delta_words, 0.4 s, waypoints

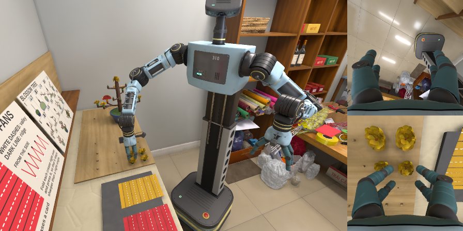R -227 673 795, 1 100 0, 36 0 -93, 44, tips 19 -30 131, 19 30 131, -19 30 131, -19 -30 131. L 390 465 545, 0 100 0, -76 0 65, 112, tips 19 66 131, 19 -66 131, -19 -66 131, -19 66 131. Base. Camera 751, 1 47 88, 100 -2 0

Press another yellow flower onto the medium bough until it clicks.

R left 1 down 2 tipaway 0 open 1i500500499m500500500 L right 0
